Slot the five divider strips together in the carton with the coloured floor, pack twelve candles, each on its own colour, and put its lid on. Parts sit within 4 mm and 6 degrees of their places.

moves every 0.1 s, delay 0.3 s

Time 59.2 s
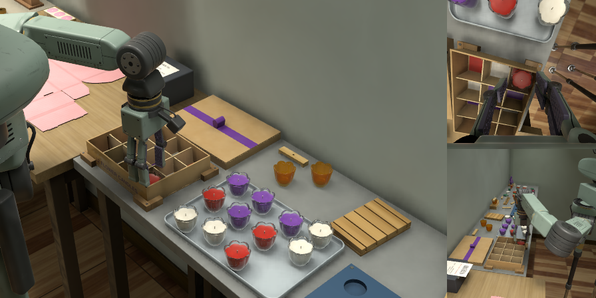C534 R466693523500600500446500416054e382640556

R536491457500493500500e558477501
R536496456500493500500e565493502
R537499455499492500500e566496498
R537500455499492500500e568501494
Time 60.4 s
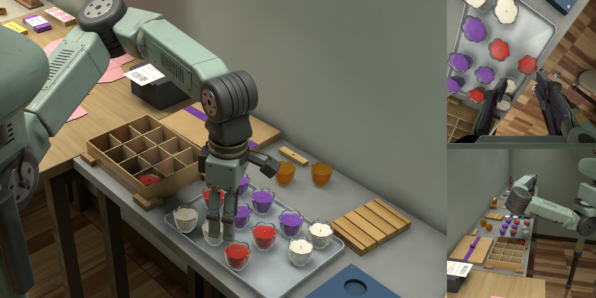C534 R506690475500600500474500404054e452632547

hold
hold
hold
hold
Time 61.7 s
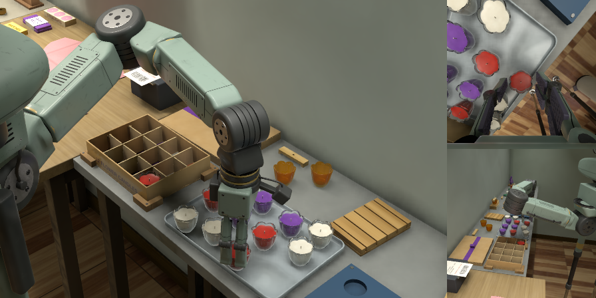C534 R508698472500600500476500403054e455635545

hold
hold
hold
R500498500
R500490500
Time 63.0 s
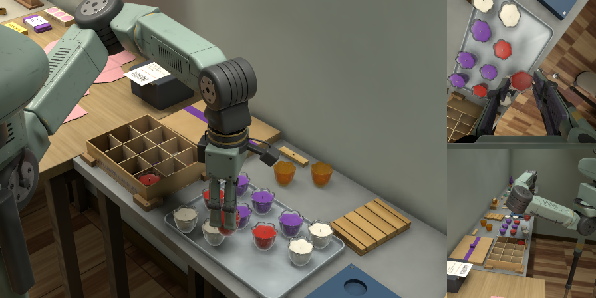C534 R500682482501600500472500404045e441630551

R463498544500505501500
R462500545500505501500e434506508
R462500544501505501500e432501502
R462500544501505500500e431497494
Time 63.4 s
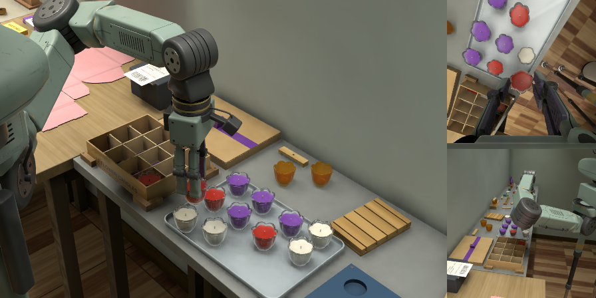C534 R485680500501600499465500406045e418637559

R463500543500505501500e433495489
R463500544500505501500e436497484
R463501544501505501500e440499481
R464502543501505500500e446502479
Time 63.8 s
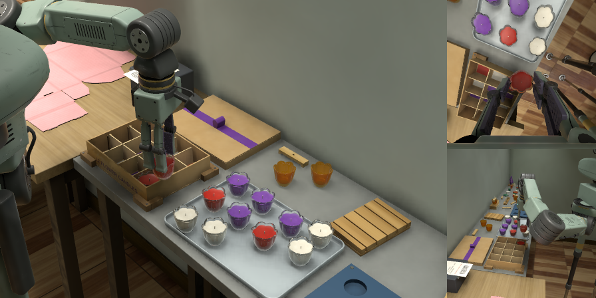C534 R467680520500600499458499409045e389637557

R463502544501504500500e448500475
R463504543500504500500e454501474
R463507544500505501500e460500474
R467514540501505501500e468501477
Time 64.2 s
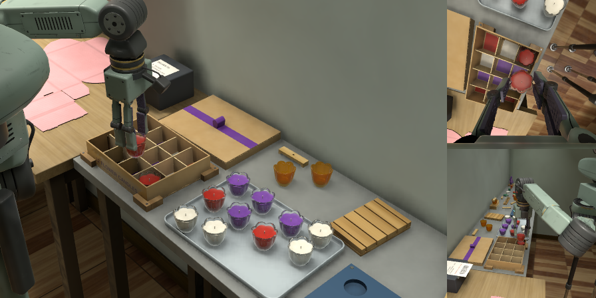C534 R452680538501600500452500412045e366638548

R471521534501504501500e475509483
R483527521501503500500e485515492
R494529508
R500524501
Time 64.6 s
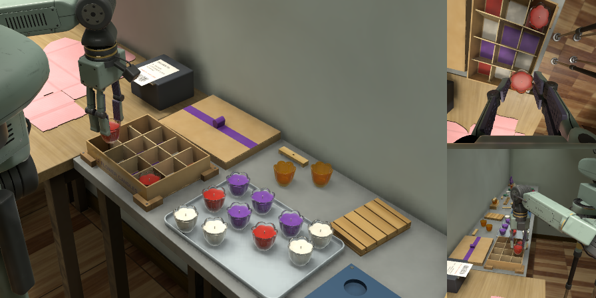C534 R438687553500600499446500416045e351639539

R501516499
R500507500
hold
R501500500
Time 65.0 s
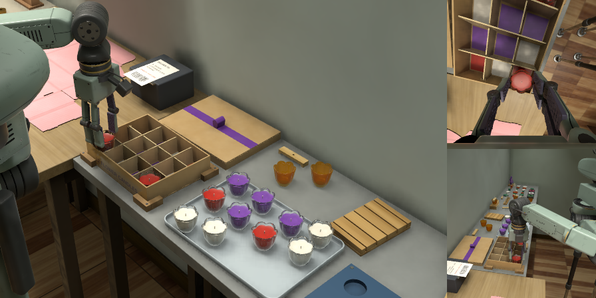C534 R438696554500600500446500416045e349645538

hold
R500500500500500500509
hold
hold
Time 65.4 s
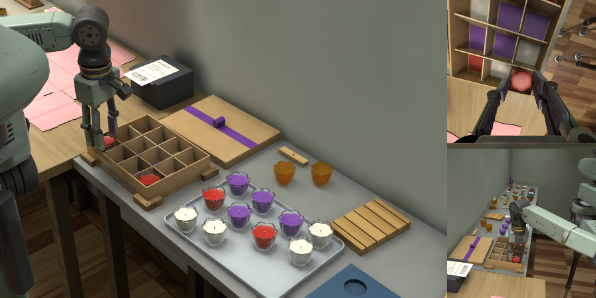C534 R438696554500600500446500416045e349645538

hold
R501498499
R503490497500499500500
R506481493500497500500
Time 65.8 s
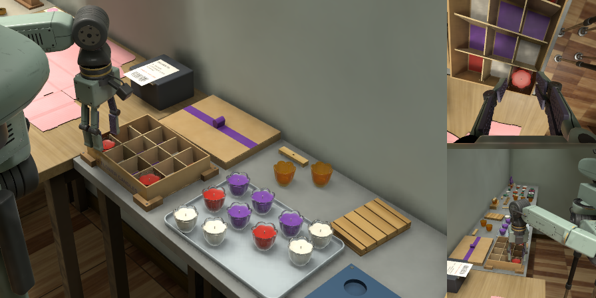C534 R438696554500600500446500416054e349645538

R515478481500495500500
R524481469500493500500
R531487461499492500500
R533493458499492500500
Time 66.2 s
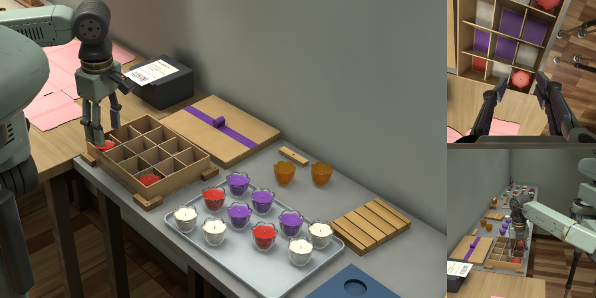C534 R441690551501600500449500414054e352641539

R534497458499492500500
R535499456500492500500e543485519
R534500458500492500500e547494521
R535500457499492499500e553501522
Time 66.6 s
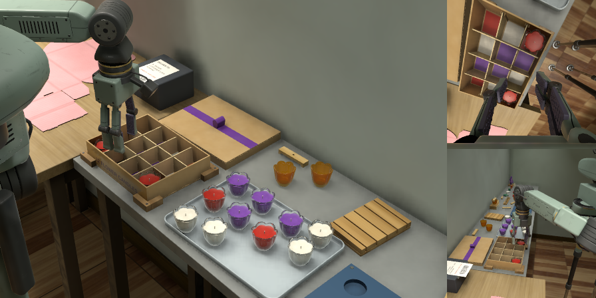C534 R455686534500600500459500409054e365630545

R534501458499491499500e555502519
R534502457499491499500e561503516
R533506459499492500500e562502511
R533510459499492500500e564506508
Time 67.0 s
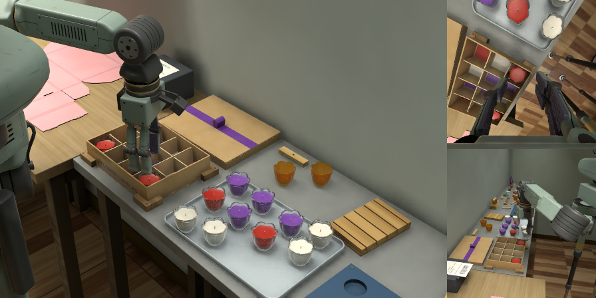C534 R469686516500600500471500404054e387629554

R526515467500493500500e553512506
R519518476500494499500e539511502
R510516488
R504512495499498499500
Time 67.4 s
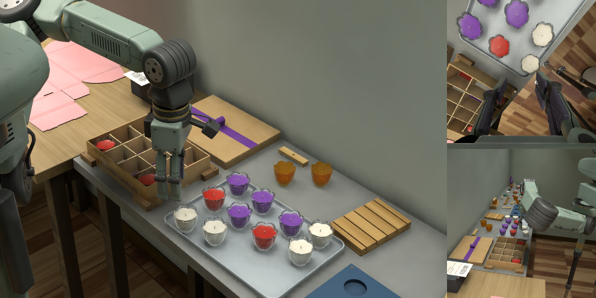C534 R482690500499600500481500402054e412631557

hold
R500502500
hold
hold
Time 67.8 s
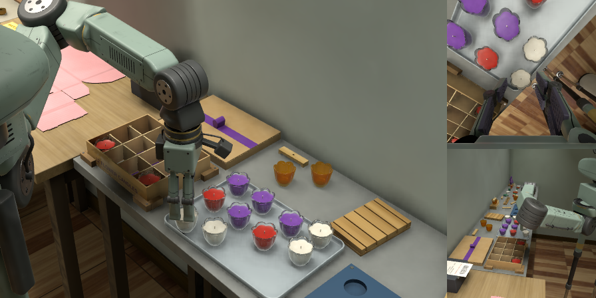C534 R485695497500600500485500401054e417633558

R500504501
R499508500500501500500
R499509500
R500507500
hold
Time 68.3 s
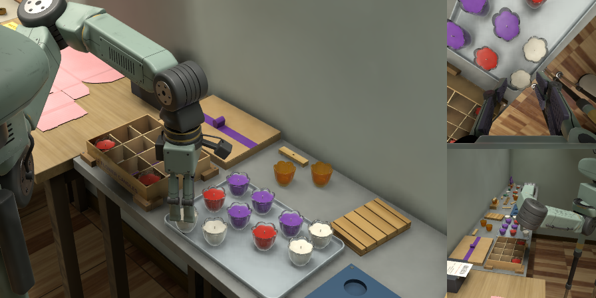C534 R484696497500600500485500401054e417634558

hold
hold
R500500500500500500489
hold
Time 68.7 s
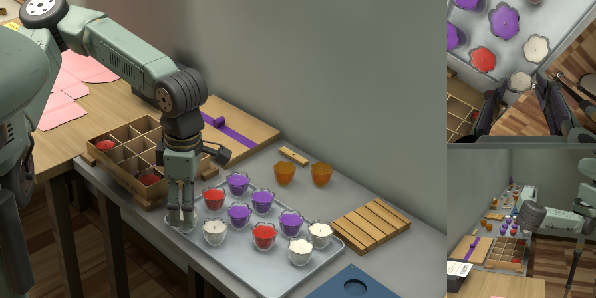C534 R484699497500600500484500401054e417634558

hold
hold
R500495500
R500486500
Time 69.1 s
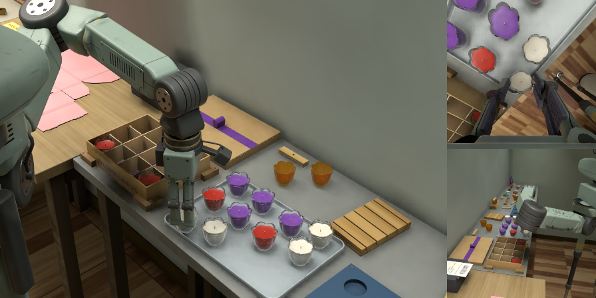C534 R484699497500600500484500401045e417634558

R499474503
R497464507500502500500
R491464517500504500500
R483471531500507500500
